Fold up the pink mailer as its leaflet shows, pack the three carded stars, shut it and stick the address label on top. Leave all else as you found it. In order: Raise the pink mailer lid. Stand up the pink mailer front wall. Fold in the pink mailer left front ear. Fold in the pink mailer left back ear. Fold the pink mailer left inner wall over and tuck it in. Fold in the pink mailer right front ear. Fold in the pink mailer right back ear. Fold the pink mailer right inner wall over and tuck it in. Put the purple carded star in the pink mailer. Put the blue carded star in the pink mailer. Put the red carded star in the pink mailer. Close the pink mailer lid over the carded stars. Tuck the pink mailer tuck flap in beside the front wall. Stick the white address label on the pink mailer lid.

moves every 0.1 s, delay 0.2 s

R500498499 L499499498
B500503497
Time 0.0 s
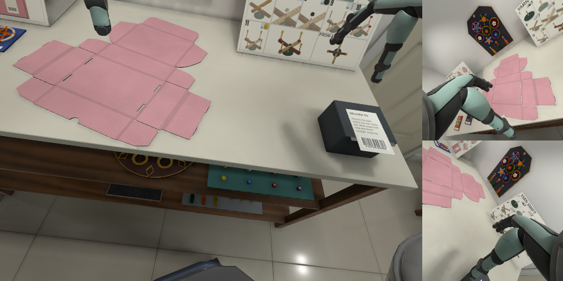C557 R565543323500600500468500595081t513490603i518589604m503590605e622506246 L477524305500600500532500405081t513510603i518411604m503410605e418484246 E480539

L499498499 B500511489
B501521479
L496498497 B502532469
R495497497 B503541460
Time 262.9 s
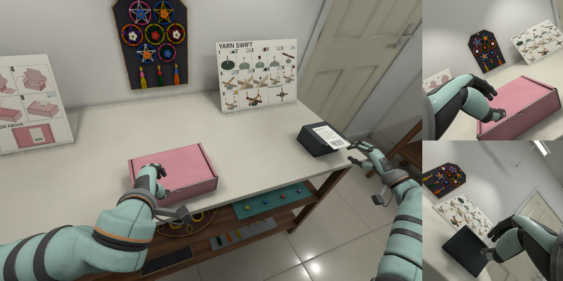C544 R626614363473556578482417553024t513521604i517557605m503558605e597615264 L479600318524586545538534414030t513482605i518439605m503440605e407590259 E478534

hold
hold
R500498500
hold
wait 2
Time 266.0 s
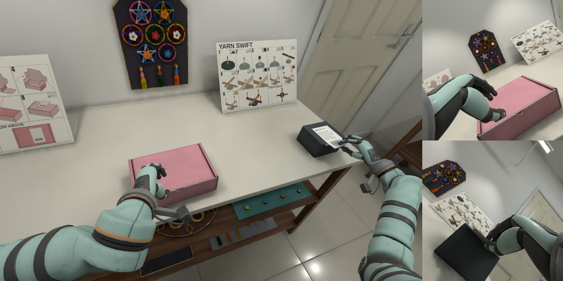C544 R625615374472555579481417552000t513537603i518546605m504548605e597612273 L479600319524586545538534414030t513482605i518439605m503440605e408590260 E478534

R503465489
R504453485t504525484
R504449485i499478487
R504452487
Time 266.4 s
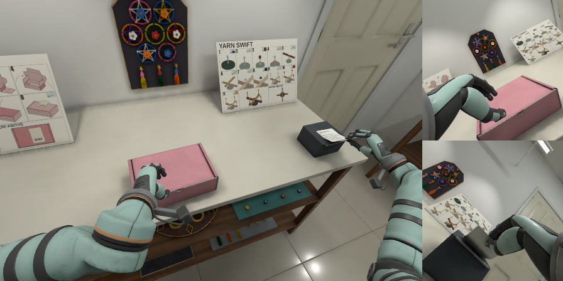C544 R626601370472556578481417553000t513539602i517546604m504546605e601610268 L479600318524586545537534414030t513482605i518439605m503440605e408590259 E478534

R502470492
R500489497
hold
hold
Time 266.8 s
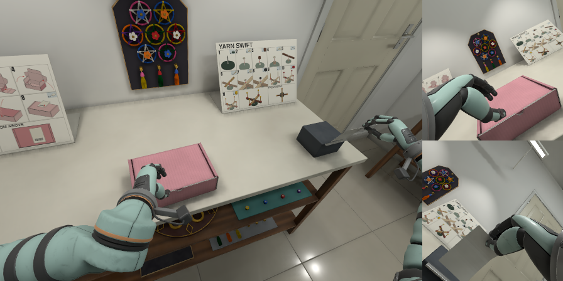C544 R627589367472556578481417553000t513539602i518546604m504546605e606607266 L479600318524586545538534414030t513482605i518439605m503440605e408590259 E478534

R477496500498493498500 L495499504498506502500t500496499i500502500m500502500
R455493502495486496500t504524486m500488493 L490500509496513506500t500493499i500504500m500504500e477471502
R447492503494483495500 L487500511496515507500t500494500e476467501
R446492503494483495500 L488499512495515507500i500504500m500504500
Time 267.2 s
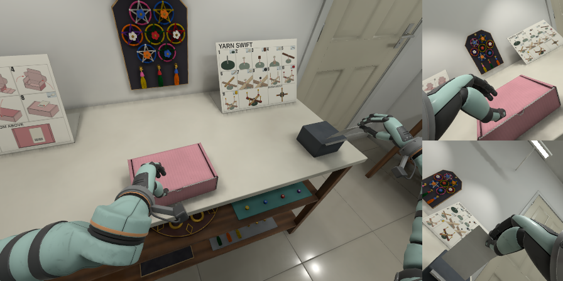C544 R617588368466560573473420554000t513539602i518546604m503546605e607606266 L477601321524588540527533410026t513479604i518441605m503441605e402584260 E478534

R447493503494483496500 L489499511495516507500t500497500i500504500m500504500
R447493502494483496500e501491517 L489499511495516507500t500496500m500504500
R447492502494483495500 L489500511495515506500t500495500i500504501m500504501
R446493501494483495500 L489499511496515506500i500504500m500504500
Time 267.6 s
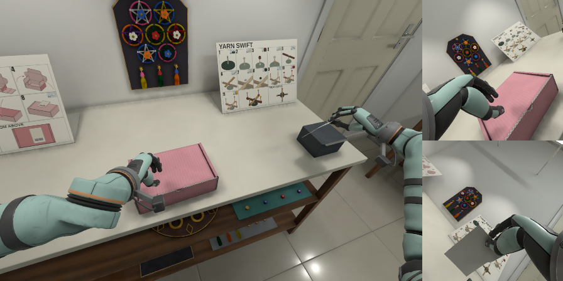C544 R593586369454569556455427552000t514539602i518546604m501545604e609603270 L473601326522594527502528404016t513475604i518445605m503446605e395572260 E478534

R446494499495484496500 L489499512496516507500t500496500i500505500m500505500
R446494497496487497500 L489500511495516507500t499495500i500506500m500506500
R446495494497494498500 L489500511495515507500i500505500
R446496492499501499500t503524486i498477486m504488492e489509505 L489499511496515507500t500495500i500505500m500505500
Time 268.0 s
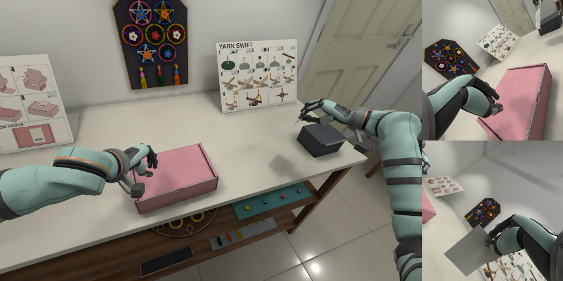C544 R573584369448575541441434546000t514539602i518546604m501545604e609599276 L469602330518597517479521404008t513470605i518450605m503450605e393566260 E478534

R446496490500504500500e486513503 L489499511496515507500t500495500i500506500m500506500
R446496488500505501500e485513503 L489500511496515507500t501496499i500504499m500502499
R447498487501505501500e483512505 L490499511496516507500t501486495i499510496m501505498
R447498487501505500500e479513508 L490500511496516507500t502479490i498515493m501507496
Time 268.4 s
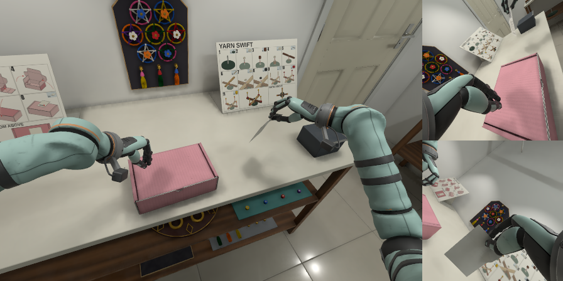C544 R546583365451577540441436549000t514539602i518545604m501544604e604602279 L463603336509599506453510412000t513465605i518455606m503457605e394556263 E478534

R447498486500505500500t501523486e473514511 L490500511495516508500t503475488i498516492m501509496
R448499485500505500500e466517510 L491499510496514507500t503487495i499506497m500504498
R448500483503507502500e457523504 L495499505498509504500t501496499i499499500m499501500
R449501481505509503500e447529494 L498499500t501502500i500497501m499500500
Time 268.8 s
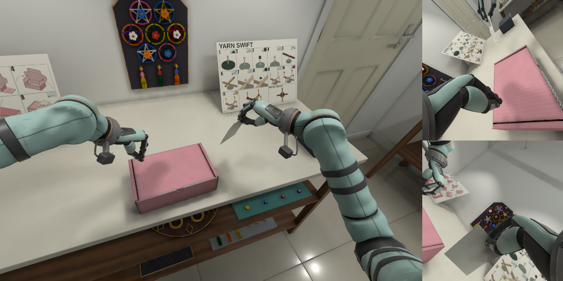C544 R523584360454577545445436554000t514539602i518545604m501544603e592609283 L459603341499600498434498425000t511460603i519461604m504458605e399555267 E478534

R450502477507512504500t500520490i498478488m503489494 Lt501500499i500500501m499501500
R451503474508514505500t500523487i498476486m503488493 Lt501499499
R454505471508514505500t499520490i498478488m503489494e446522464
R457508469509514505500t501524486i498477486m500490494e462514464 Lt501499500i500501500
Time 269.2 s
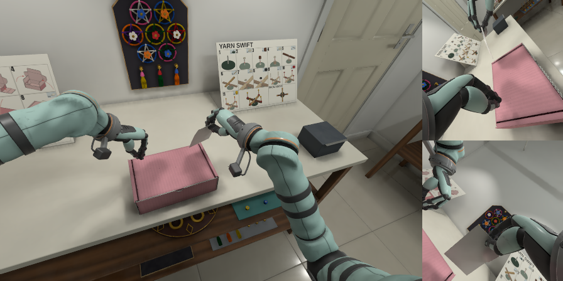C544 R501585351459569559459428556000t513538602i518545604m504544604e566623275 L458603342498600497432496427000t511462603i519458605m503457605e400555267 E478534

R460511468509515505500e471510463
R463511468508514505500t503525485m503489493e476506468 Li500499500
R478505478506508503500m503489493e486502482 Lt501499500
R494500492 Lt501498499i500501500
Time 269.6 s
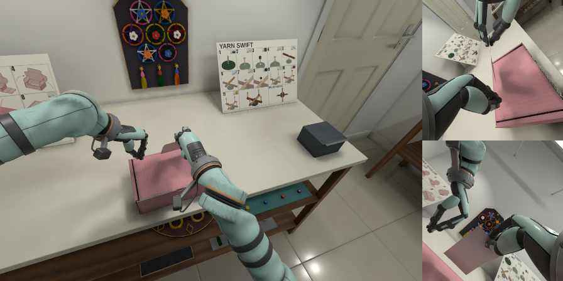C544 R483590338468558575477418553000t512538603i518545604m501543603e551627259 L458603342498600497432496427000t511462603i519458605m502457605e400555268 E478534

hold
R502499501
Rt502524486m501490494 Lt500499499
Lt500499500i500501500
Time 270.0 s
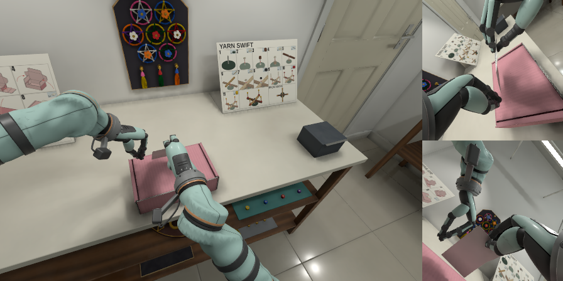C544 R481590336469556577479417552000t512538602i518544604m504543603e550627257 L458603342498600497432496427000t511462603i519458606m502457605e400555267 E478534

R501499499
R502499499t503524486m502489493
Lm501501500
Lt500499499
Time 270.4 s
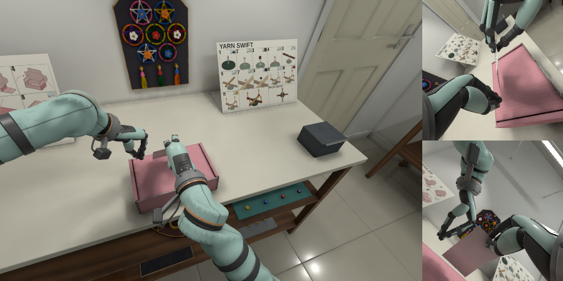C544 R481590336469556577479417552000t512538602i518544604m502544604e551628257 L458603342498600497432497427000t511462603i520459605m502458605e400555268 E478534

hold
Rm499489494
Lm500502499
Lt500498500
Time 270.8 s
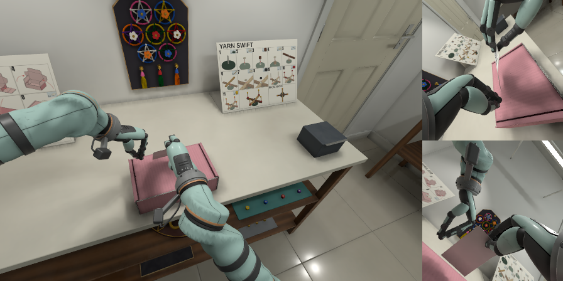C544 R482590336469556577479417552000t513538603i518544604m505545604e551628257 L458603342498600497432497427000t511463603i520459605m503458606e400555268 E478534

hold
R500503504e504499507
R500511511e511498515 Lt500499499
R501517509t503524487e517498513 Li499499500
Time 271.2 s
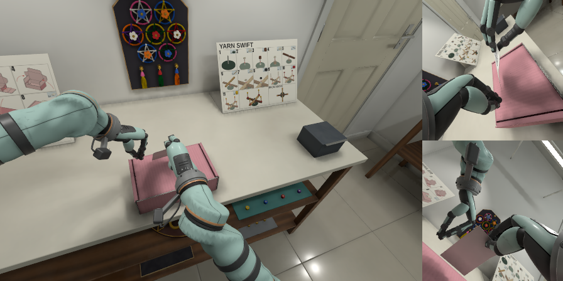C544 R481591337469556577479417552000t513538603i518544604m506545604e552627258 L458603342498600498432497427000t511463603i520459605m503458606e400555268 E478534

R503520500e520499506
R505522492e523500501 L513504503t501498499i499500500
R506523487e523500497 L532512509t501497499
R506522486e518501491 L539518513i501500500
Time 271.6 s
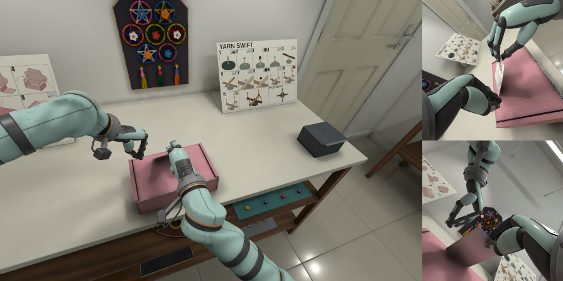C544 R482600338469556577479417552000t513538603i518544604m506545604e561627261 L461605343498600497432497427000t511464603i518459605m503458605e402555269 E478534

R506520488e512501487 L535520512
R505518489e509501487 L524520507
R503516490t504523487i498479487m498488493 L513520503
R502511492t502512495i499489495m499494497 L505514500
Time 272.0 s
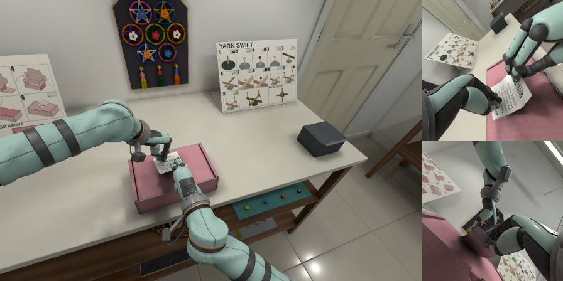C544 R484610333469556577479417552000t513538603i518544604m506545604e566627255 L475614348497600497432496427000t511463603i519459605m503458605e414560275 E478534

R500505496t500501500i500501500m501500500 L502512499t501491497i499502499m500501500
Rt500499500m501501500 Lt503481492i497509495m501504498
Ri500502500m501503500 Lt504473486i498514492m501507496
Rt500499499i500502500m500503500 Lt505473486
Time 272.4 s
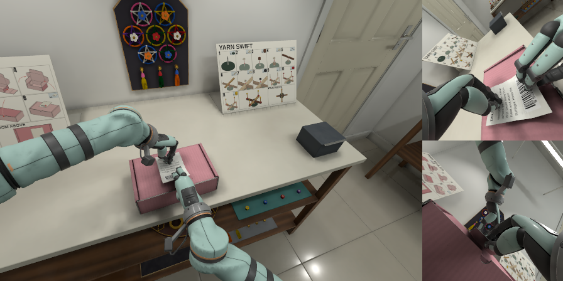C543 R485613332469556577479417552000t513536604i518545604m506545604e568628255 L476615349498600498432497427000t511463603i519462604m503460604e416562277 E478534

Rt500498499i500503500m501504500 Li497511493
Rt500493500i500506500m499504500 Li499513492
Rt500491501i500505501m498504501 Lt506476487i499514492
Rt500491501
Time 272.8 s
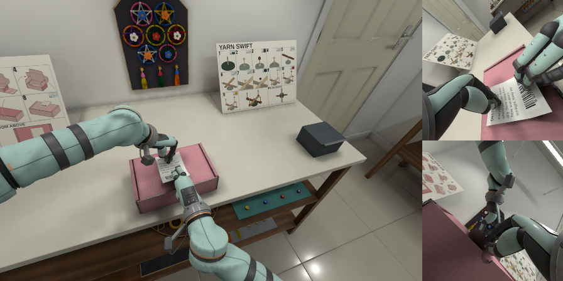C543 R485613332469556577479417552004t513532603i518548604m507549604e568628255 L476615349498600498432497427000t511459602i517463603m504460603e416562277 E478534

Rt500492501m498502501
R503497496t500488500i500507500m499507500
R506496488t500481500i500512500m499512500
R509495480t499473499i499517500m499516500
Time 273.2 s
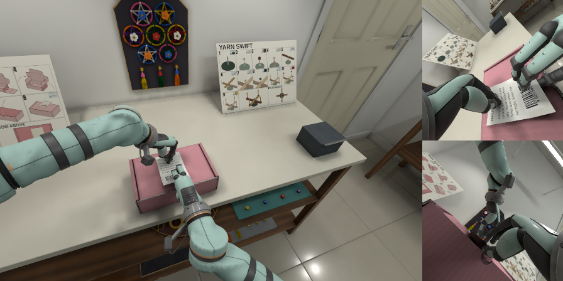C543 R485613332469556577479417552015t513526604i518553605m504553605e568628255 L476615349498600498432497427000t511459602i517463603m504460603e416562277 E478534

R512495474t499466497i499518500m499518500
R513496470t498463495i500514500m500515500
R513498468t499462494i500509500e517497476
R510500477t498465493m500504500e513497484 L496512500t505477487
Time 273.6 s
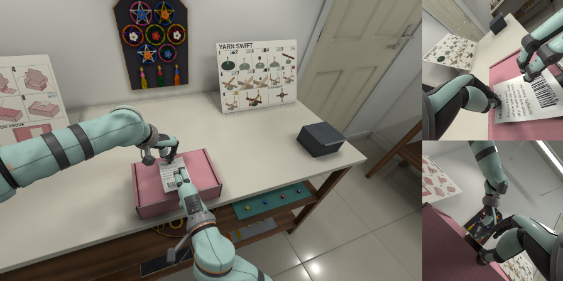C543 R488611325469555577479417551041t515517604i517570606m503570605e570628249 L477614349498600498432497427000t511458602i517463603m504460604e416562277 E478534

Rt500501501
R499500500t499515504
Rt500518505
Rt500511502
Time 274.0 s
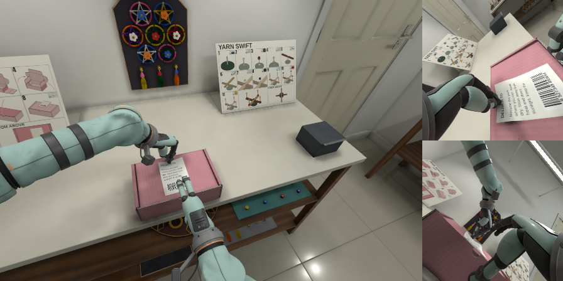C543 R491611317469556577479417552073t513490602i518577606m503576605e575627242 L477614349498600498432497427000t511458602i517463604m504459604e416562277 E478534

Rt500505501
hold
R498501503t500501500
hold
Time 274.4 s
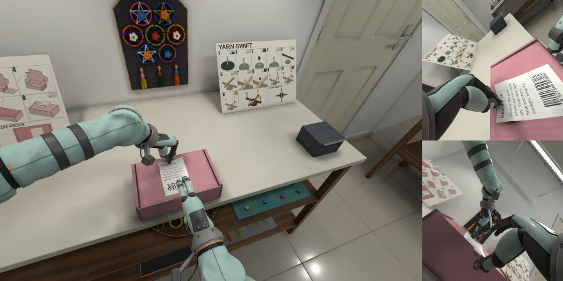C543 R491611317469556577479417552062t513501605i518577606m503576605e574627242 L477614349498600498432498427000t511458602i517463604m504459604e416562277 E478534

hold
hold
R499503505 L496499500
R498506510 L495489500
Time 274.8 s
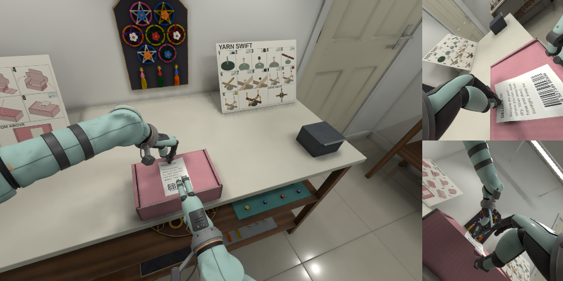C543 R491611317469556577479417552062t513502604i518577606m503576605e574627243 L477614349498600498432498427000t511458602i517463604m504459604e416562277 E478534

R496505512 L492487502500501500500
R496503511 L489491501500503500500
R496501512 L488496501500503500500
R495500514 L489498503500503500500i498514492
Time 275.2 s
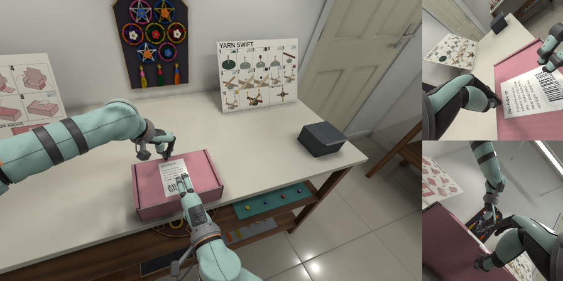C544 R490614321469556577479417552062t513502604i518577606m503576605e574627244 L474611349497600497430496428000t511458602i517463604m504458604e415560275 E478534

R495500516 L492499503
R496498514 Le501498500
R505489503e504499508 L500499499
R515479491e513498500 Lt503484491i499509495m500507497
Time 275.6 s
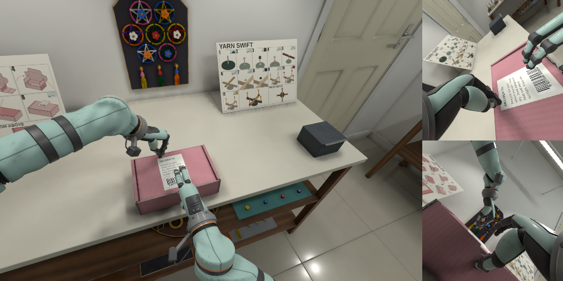C544 R488614328469556577479417552062t513501604i518577606m503576605e570627249 L470611351498600497428496430000t511458602i518463604m504458604e415560275 E478534

R520474488e514497498 Lt502492496i500504499m499504499
R519474493499500500500e512497502 Lt500500499i502499501m499501501
R514485502494499497500 Lt500502500i503498501m500500501
R509497510489498494500 Lt499504500i502497501m500499501
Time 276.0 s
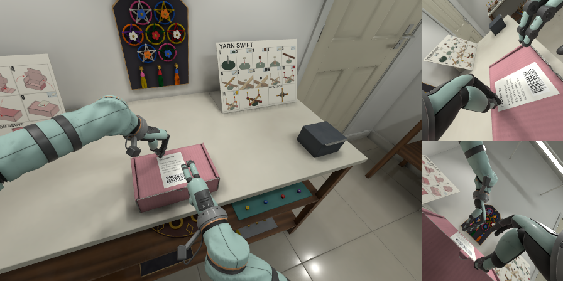C544 R495604325469557576479418553062t513502604i518577606m503576605e576626250 L470611351497600497428496430000t511459602i519461604m502459605e414560276 E478534

R506502512486497493500
R506502511485497493500 Lt499501500
R506502511485497493500 Li501498500
R506502511485496493500e494496527 Lt499500499
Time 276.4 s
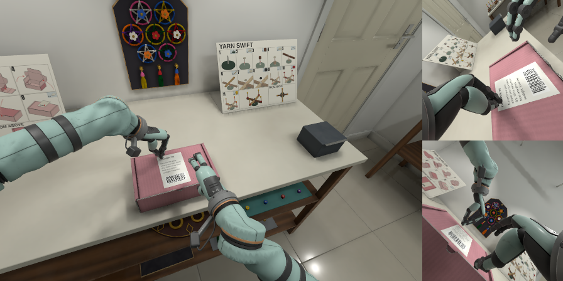C544 R499605330472573562469432567062t513502604i518577606m503576605e576625258 L470611350497600497428496430000t511461602i520461605m502458606e414560275 E478534

R505502512485496493500e492495528
R505502512485497493500e488495526
R504503513485497492500 Lt499500500
R502503514485497492500
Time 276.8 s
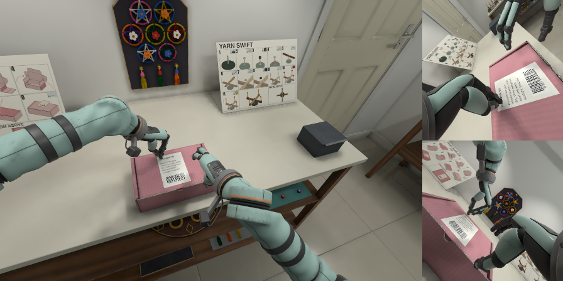C544 R502607335478588542459453578062t513502604i518577606m503576605e573623269 L470611350497600497428496430000t511461601i520462604m502458606e414560275 E478534

R501504516485497492500
R500504518485497492500
R499504520486497492500
R498504519487497492500 Li502497501
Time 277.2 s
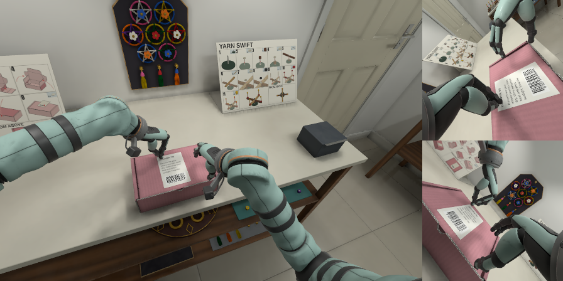C544 R503610342488597520450477584062t513502604i518577606m503576605e565620281 L470611350497600497428496430000t510461602i520462604m502458606e414560275 E478534

R498506515489497493500
R498509511492498495500
R499512505496499497500 Li501497501
R500512500 L501500499
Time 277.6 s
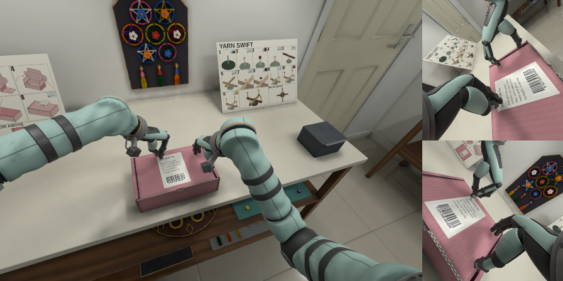C544 R502613348497600504445496584062t513502604i518577606m503576605e560616289 L470611350497600497428496430000t511461602i520462604m502458606e414560275 E478534

R501509499 L506507500
L512514504
R500509500 L520510509
Ri500498500 L526504508
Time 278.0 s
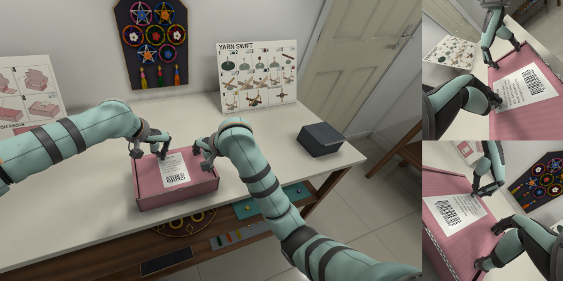C543 R502615350498600503445497583063t513502604i517578605m503577604e560616291 L472613351497600497428496430000t511461602i520461604m502458606e415561277 E478534

L526503499t498500499
Ri501498500m501499502 L520503490m499497502
L507503484
Rt501502501 L492503481i502497501m499497502
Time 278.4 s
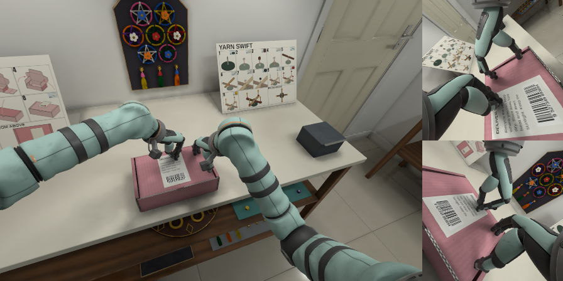C543 R502615350498600503445496584063t512501604i517577605m503577604e560616291 L483614352497600498429496430000t511461601i520461604m502460604e423562280 E478534

Rt500502501m501500502 L479504483
L474504485e473499488
L482504481i501498501
Rt500502500 L494504477
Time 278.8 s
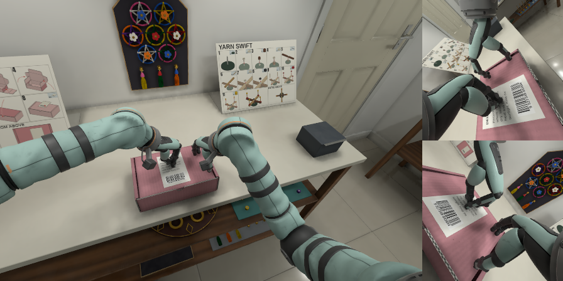C543 R502615350498600503445497584063t513501605i518577605m503577605e559615291 L476615345498600498428497430000t511461601i521460605m502459604e413561276 E478534

Rm501500502 L509504484
Rm501500503 L521504494i500499500
Ri500499500 L529503502
L530503505
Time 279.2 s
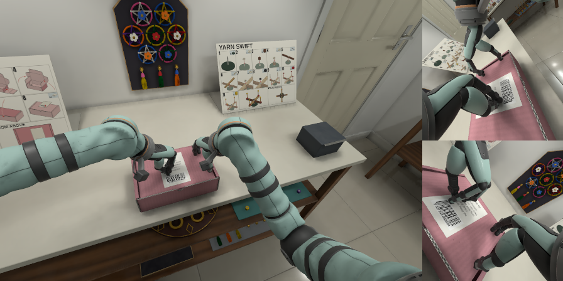C543 R502615351498600503445496584063t513501605i518576605m503577605e560616291 L479615339497600498428497430000t511461601i521461604m502460604e411560275 E478534

Rt500503500i499500500 L524503495
Ri500501500 L515504482
Rt500503500 L497504479t499500500
L482503482i500499501
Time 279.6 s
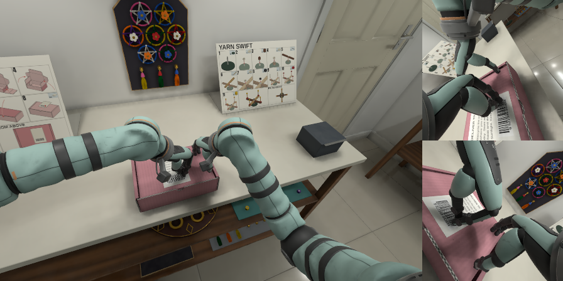C543 R502615350498600504445496584062t513501604i518576605m503577605e560616291 L489615336497600498428497430000t511461601i521460604m502460604e416560277 E478534

Rt500503500 L473504486
R500507500t500501500i500503500m501502502 L470502488t499501500
R504497498498499499500t500497500i500505500m501506502 L477492492500499500500t498509501i500496501m499492502
R510485495499498500500t500495500m501507501 L484481494500497499500t498523502i501483503m499479503
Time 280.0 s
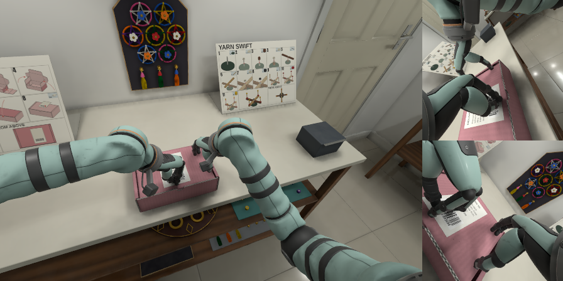C543 R502615350498600504445496583062t513503604i518577605m504577605e560616291 L479615330498600498428497430000t511461601i521458605m502459605e405559272 E478534

R524476493502494503500 L478477490502493498500t498531502i500474502m499472502
R537474490506490506500t500497500m499501498 L468479484504489498500t500526501i499476500m500481500
R542474489507489506500m499499499 L462481481505487497500t501515500i499483498m501486498
R543475491507489506500m499498499 L460483482505486496500t502506500i498492498m502494498
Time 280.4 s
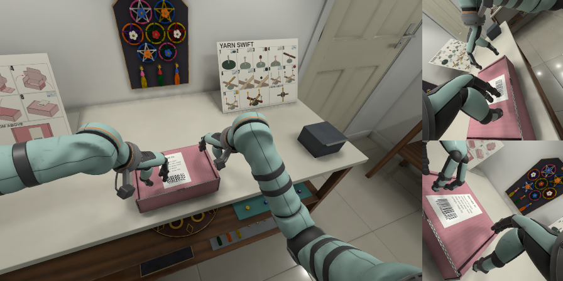C544 R512607347493599507438490578072t513498604i518581605m504583606e568615288 L469607325500600502436501423039t509487603i521437608m501434608e395554263 E478534

R542477493507489506500e531498488 L460484484505487496500i498497499
R539480494507489506500e526499488 L460485484505487497500m501499499
R524487496504493504500e516498493 L460484484505486497500t501500501e477489462
L464485484505487497500i499500500m501501500
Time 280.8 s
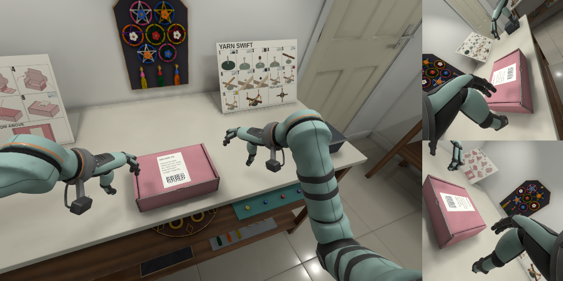C544 R530597344482597516428476565072t513497604i518581605m504582605e582614283 L451599318505599511454512412052t511493603i519429606m502428606e381551247 E478534

R501498499 L478490490503493498500
L493497496t501499501m501501500
Lt501499500i499500499
L501500500
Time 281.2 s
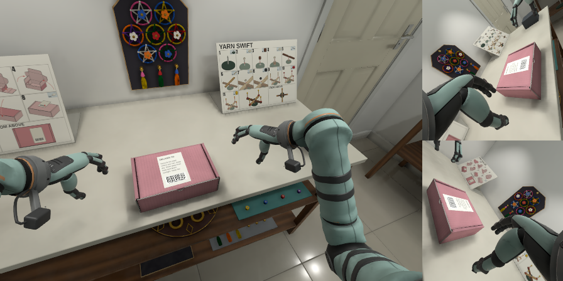C543 R532596344480597517427474563072t513497604i518581605m504582605e584614283 L441595315507598517465518408051t511493604i518429606m503429606e376548237 E478534

hold
hold
R500498498
R500498497
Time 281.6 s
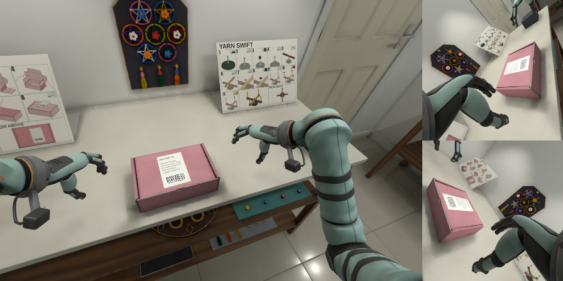C544 R532596344480597517427474563072t513497604i518581605m504582605e584614283 L441596315506598516465517408050t512492604i518430605m504429605e376548236 E478534

hold
R501499498
hold
hold
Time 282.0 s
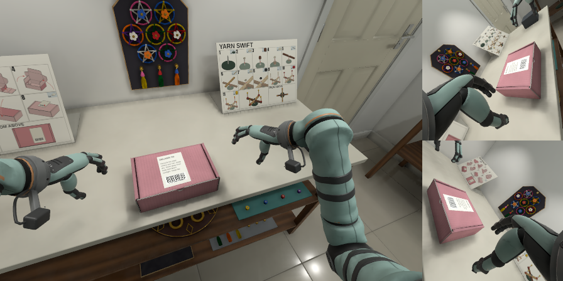C544 R532596343480597516427474563072t513497604i518581605m504582605e585614283 L441596315506598516465517408050t512492604i518429605m504429605e376548236 E478534

hold
hold
hold
hold
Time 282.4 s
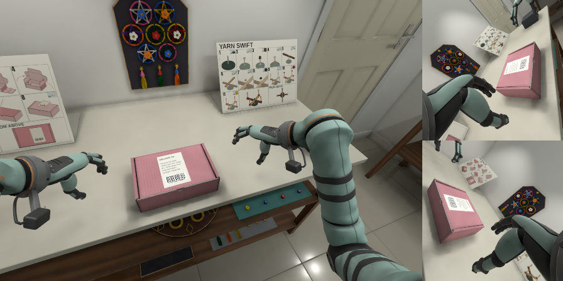C544 R532596343480597517427474563072t513497604i518581605m504582605e585614283 L441596315506598516465517408050t512492604i518429605m504429605e376548236 E478534

hold
hold
hold
hold
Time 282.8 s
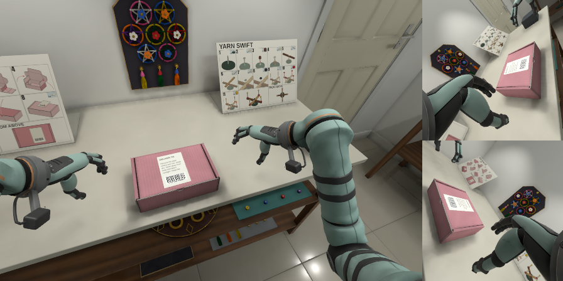C544 R532596343480597517427474563072t513497604i518581605m504582605e585614283 L441596315506598516465517408050t512492604i518429605m504429605e376548236 E478534

done
